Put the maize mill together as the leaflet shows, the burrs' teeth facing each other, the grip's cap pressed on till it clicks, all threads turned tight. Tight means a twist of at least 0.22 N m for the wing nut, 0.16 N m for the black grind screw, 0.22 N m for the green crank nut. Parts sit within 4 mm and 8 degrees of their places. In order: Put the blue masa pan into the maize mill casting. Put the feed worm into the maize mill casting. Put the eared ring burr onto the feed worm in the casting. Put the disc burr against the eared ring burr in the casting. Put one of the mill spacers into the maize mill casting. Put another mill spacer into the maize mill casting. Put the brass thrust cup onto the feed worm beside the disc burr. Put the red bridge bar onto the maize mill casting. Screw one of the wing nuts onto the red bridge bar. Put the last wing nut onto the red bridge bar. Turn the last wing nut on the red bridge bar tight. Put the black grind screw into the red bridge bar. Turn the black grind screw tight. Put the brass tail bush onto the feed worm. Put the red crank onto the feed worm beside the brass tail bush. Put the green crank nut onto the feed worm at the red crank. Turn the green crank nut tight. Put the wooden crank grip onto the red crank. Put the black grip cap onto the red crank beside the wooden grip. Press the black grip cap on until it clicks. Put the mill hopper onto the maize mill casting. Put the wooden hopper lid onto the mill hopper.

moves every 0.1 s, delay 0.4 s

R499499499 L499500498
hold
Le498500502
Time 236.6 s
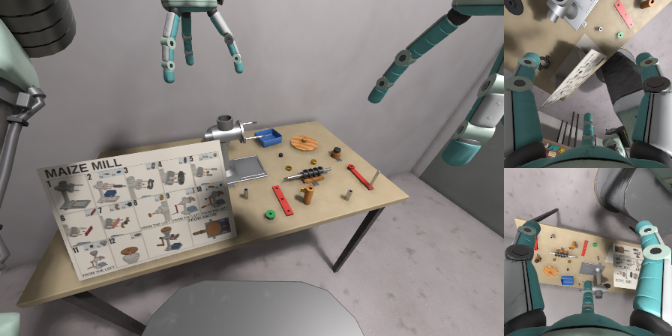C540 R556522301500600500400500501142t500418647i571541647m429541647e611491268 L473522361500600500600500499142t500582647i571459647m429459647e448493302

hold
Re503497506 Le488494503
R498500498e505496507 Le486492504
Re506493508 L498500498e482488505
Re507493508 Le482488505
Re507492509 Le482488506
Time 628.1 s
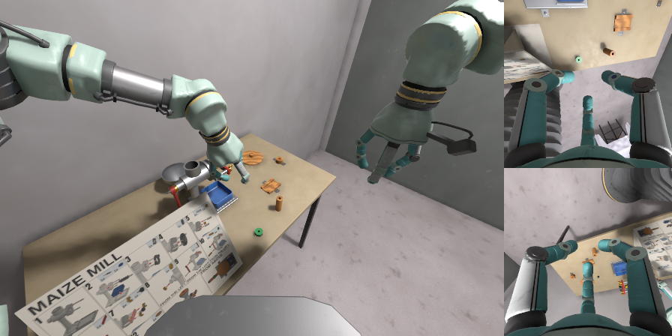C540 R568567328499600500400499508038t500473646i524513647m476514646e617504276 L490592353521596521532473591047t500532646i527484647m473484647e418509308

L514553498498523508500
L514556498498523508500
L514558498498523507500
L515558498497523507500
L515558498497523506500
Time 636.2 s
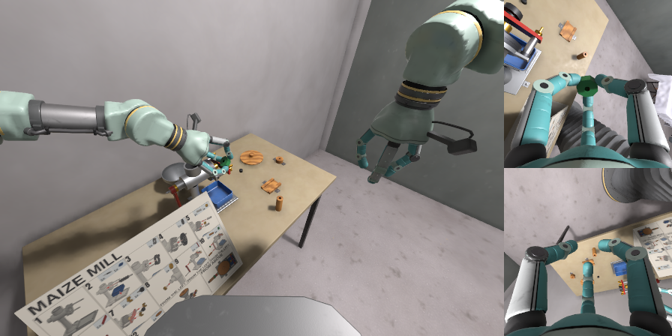C540 R568566328499600500400499508038t500473646i524513647m476514646e617504276 L480586361562570535567430523026t500521645i518490646m482490645e389524299

Le515484501
Le513487501
Le513489502
Le512490502
hold
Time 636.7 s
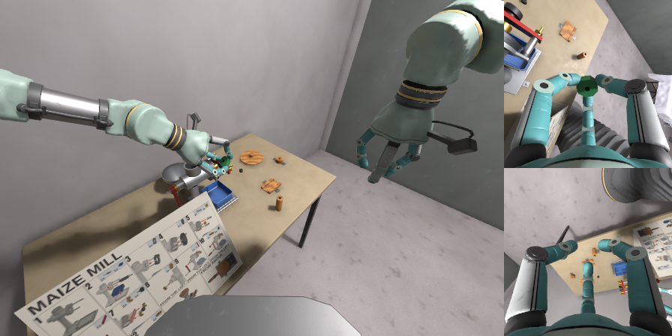C540 R568566328499600500400499508038t500473646i524513647m476514646e617504276 L480586361562570535567430523026t500521645i518490646m482490645e396512298

hold
hold
hold
B500500501
B500500510
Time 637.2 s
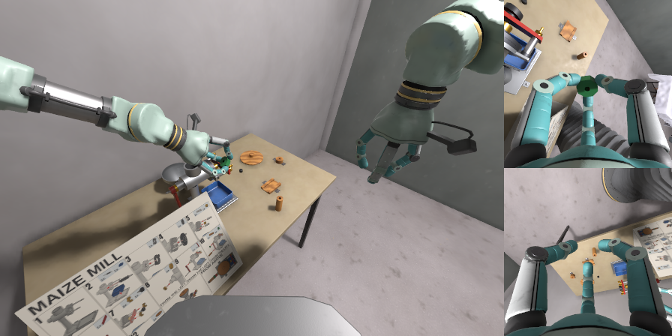C540 R568566328499600500400499508038t500473646i524513647m476514646e617504276 L480586361562570535567430523026t500521645i518490646m482490645e401506298

B500501527
B499502545
B499502558
B499502563
B499502561
B499502551
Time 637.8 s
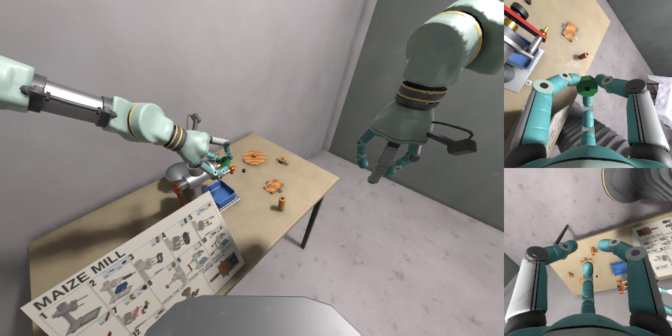C540 R568567328499600500400499508038t500473646i524513647m476514646e616504276 L480586361562571535568430523026t500521645i518490646m482490645e401506298

B499501535
B500500516
hold
hold
hold
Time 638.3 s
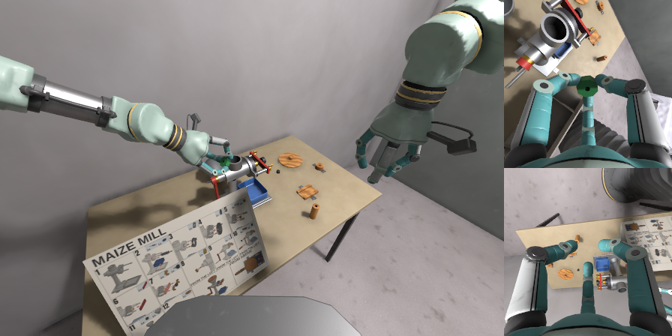C540 R568566328500600500400500508038t500473646i524513647m476514646e618504276 L480586361562570535567430523026t500521645i518490646m482490645e402506297

hold
hold
L493506500502499496500
L488515502504499491500
L480527505506499485500
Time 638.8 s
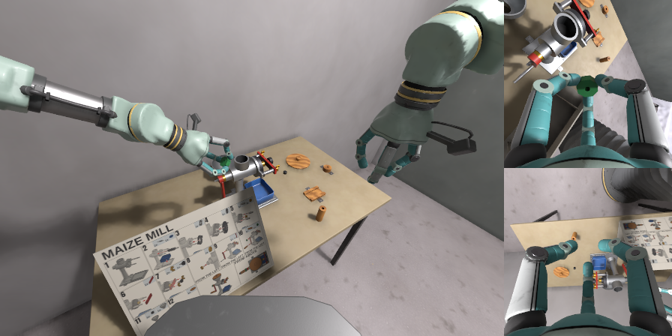C540 R568567328499600500400499508038t500473646i524513647m476514646e617504276 L480586361562571535567430523026t500521645i518490646m482490645e401506298

L475533507507499481500
L472534508507498481500
L473532506507498482500
L476529505507498483500e466590479
L478528505507498484500
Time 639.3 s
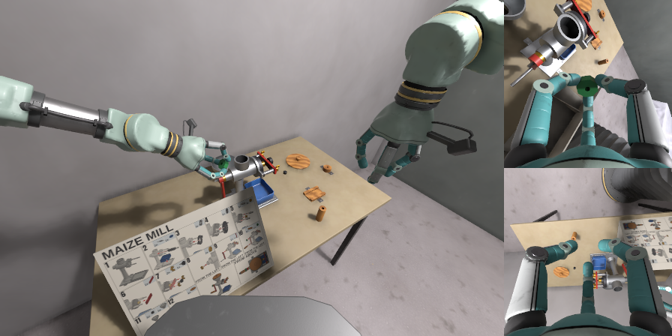C540 R568566328499600500400499508038t500473646i524513647m476514646e617504277 L477590362567564537561424521026t500521645i518490646m482490645e393515298

L479528506507498484500
L478529506506498484500e493579476
L477531506506499483500e500574477
L476531507507499482500e508570480
L476534509508499480500
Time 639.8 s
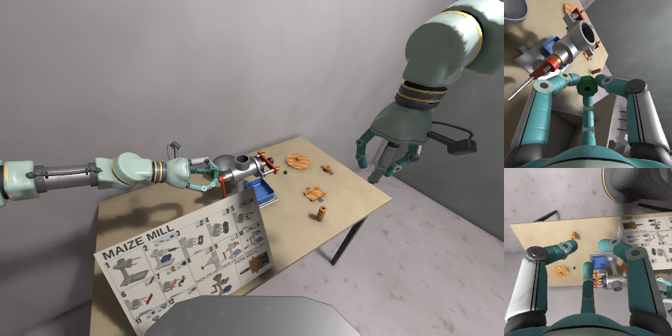C540 R568566328500600500400500508038t500473646i524513647m476514646e618504276 L468603365580541544539409514026t500521645i518490646m482490645e375554291

L480534510508499480500
L493528512507499484500
L507517513505499490500
L512507510
hold
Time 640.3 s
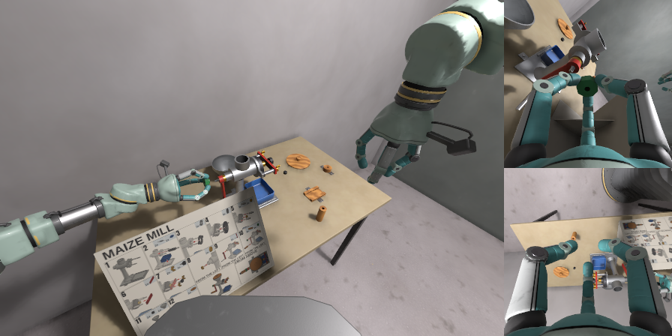C540 R568566328499600500400499508038t500473646i524513647m476514646e617504277 L458616369587516548515401506026t500521645i518490646m482490645e375585282

hold
hold
hold
hold
hold
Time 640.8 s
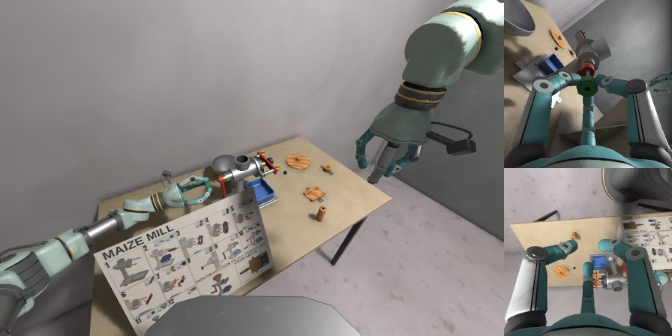C540 R568567328499600500400499508038t500473646i524513647m476514646e617504276 L458624374587500549500400500026t500521645i518490646m482490645e383599282

hold
L502498499
L502498499
hold
hold
hold
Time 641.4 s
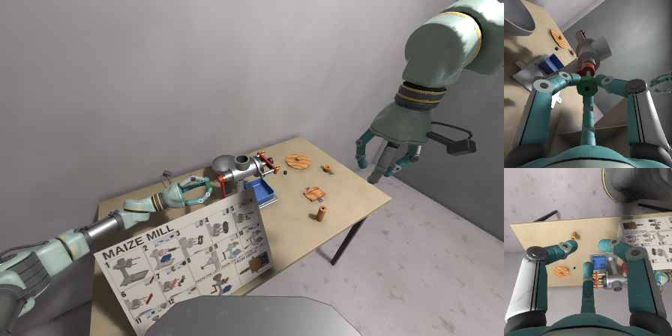C540 R568567328499600500400499508038t500473646i524513647m476514646e617504277 L458624374587500549500400500026t500521645i518490646m482490645e383599283

Li473515483m527513484
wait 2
L501498499
L502498500
L503498500500499500500
L503498501
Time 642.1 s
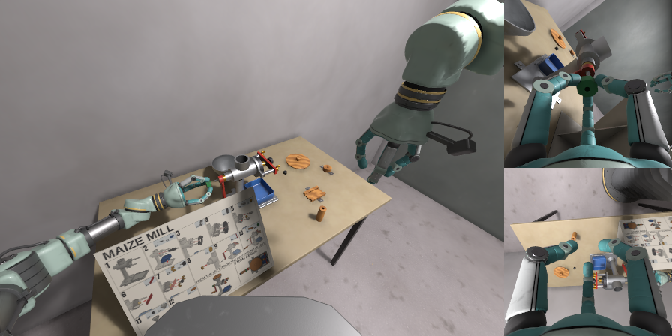C540 R568567328499600500400499508038t500473646i524513647m476514646e617504277 L459624374587500549500400500026t500520645i518490646m482489645e384599283

L504498501
L505498502
L506498502
L506498502
L507498502
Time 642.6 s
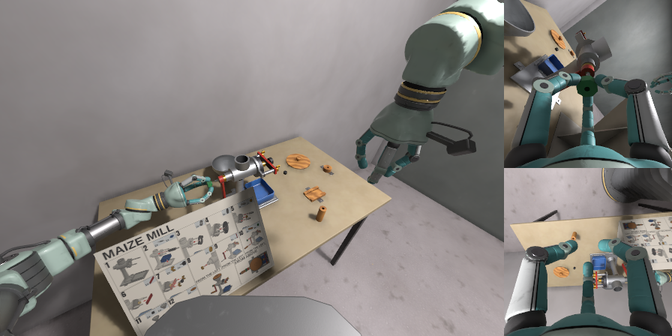C540 R568567328499600500400499508038t500473646i524513647m476514646e617504277 L459624374587500550500400500026t500520645i518490646m482489645e384599283

L507498502
L507498502
L506498502
L506499503
L506499503m526515484
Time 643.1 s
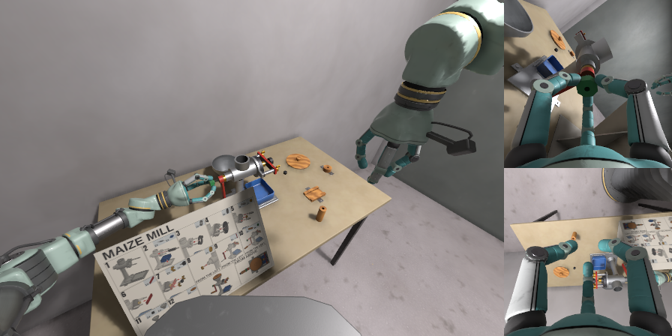C540 R568567328499600500400499508038t500473646i524513647m476514646e617504277 L462623376587500550500400500026t500520645i518490646m482489645e385600284

L505499502
hold
hold
L502499500
hold
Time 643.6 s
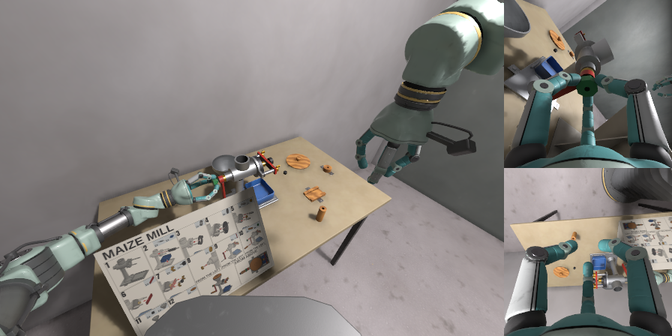C540 R568567328499600500400499508038t500473646i524513647m476514646e617504277 L464623377587500550500400500026t500521645i518490646m482489645e387600286

hold
L502499500502500501500
L502499500504500502500
L502499500507499504500
L502499500511499506500
L502499500521499512500
L502498500529500517500m528512484
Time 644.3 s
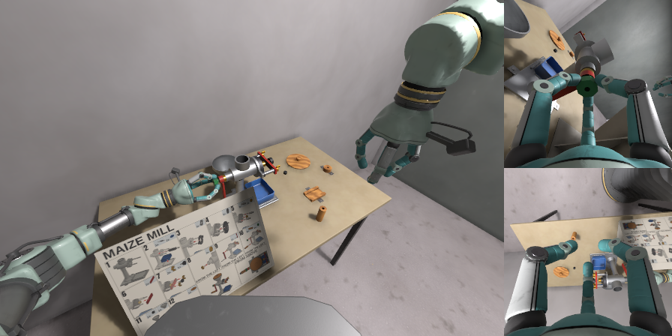C540 R568567328500600500400500508038t500473646i524513647m476514646e617504277 L465623378587500550501400499026t500521645i518489646m481490645e388601287

L502498500525500514500
hold
L502499500505500503500
Li475518483m529510484
hold
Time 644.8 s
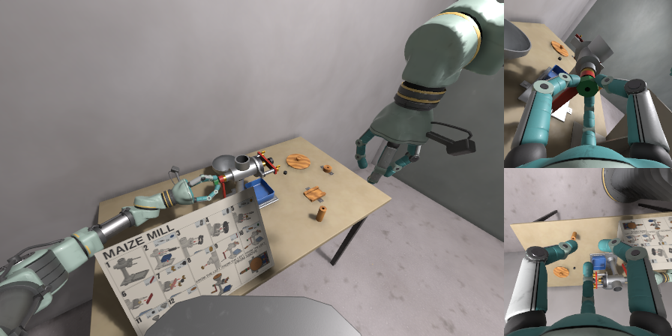C540 R568567328500600500400500508038t500473646i524513647m476514646e617504277 L465623378587500550515405474026t500520645i517488645m480491645e389603285

hold
L501499499
hold
hold
hold
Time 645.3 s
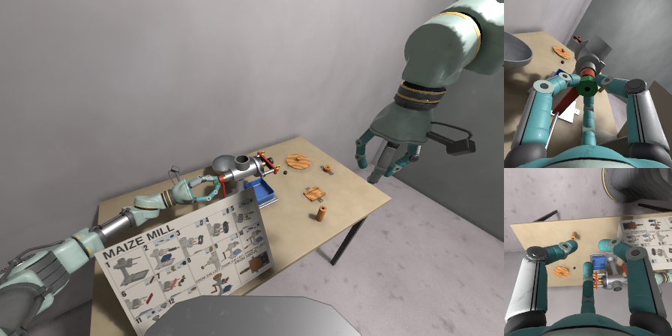C540 R568567328500600500400500508038t500473646i524513647m476514646e617504277 L465623378587500550519408466026t500520645i518489646m481491645e389604285

L501498500498500499500t500487494i484511491m518507492
L501498500496500498500t500498499i497502499m503501499
L502498500492501496500t500501500i501500500m499500500
L502499500488501493500t500502500i502499500m498499500
L502498500473501484500t500503500i503498500m498499500
L501499499457500475500t500503500m498499500
L500498498445500469500i502498500m498499500
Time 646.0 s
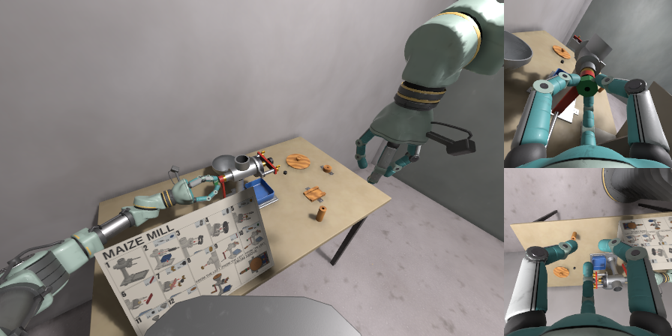C540 R568567328500600500400500508038t500473646i524513647m476514646e617504277 L465623378587500550518407468027t500521645i518489646m481490646e389603285

L499498498441500467500
L499498498440500466500t500501500i502499500m498498500e497483511
L499499499440500466500t500502500i502499500
L499499499440500466500t500503501
L499499499440500466500i502500500
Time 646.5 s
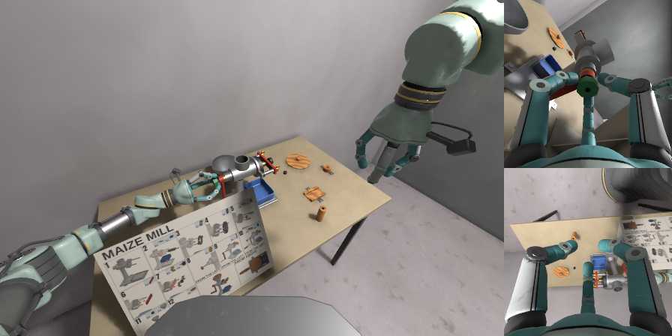C540 R568567328499600500400499508038t500473646i524513647m476514646e617504276 L465623377587500549493401511035t500525645i522487646m478488646e388600287

L500498499440500466500m499499501
L500499498440500467500e501483512
L500498498440500467500
L499498498440500466500
L500498499440500466500
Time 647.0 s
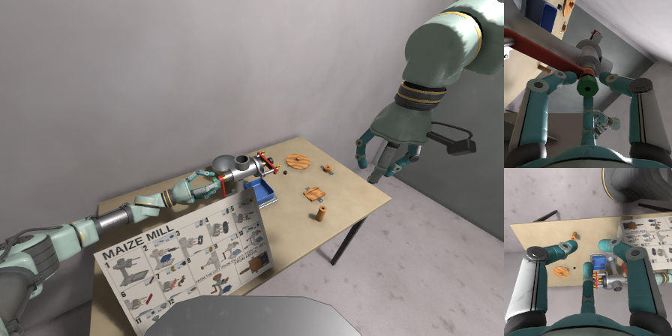C540 R568567328499600500400499508038t500473646i524513647m476514646e617504276 L465623377587500549455459579040t500528646i524485646m476487646e386594290

L500499499441500466500e504484513
L500498499441500466500
L500499499440500466500
L500498499440500466500
L500498498440500466500
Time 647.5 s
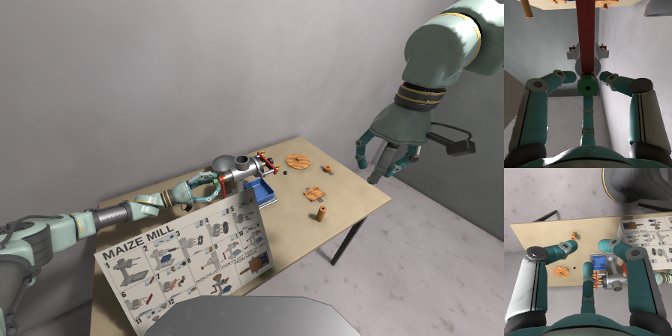C540 R568567328499600500400499508038t500473646i524513647m476514646e617504277 L464624377587500549459556572042t500529646i525486646m475486647e386587294

L500499498440500466500e508485513
L500499498440500466500
L500499499440500466500
L500499499440500466500
L500498499440500466500
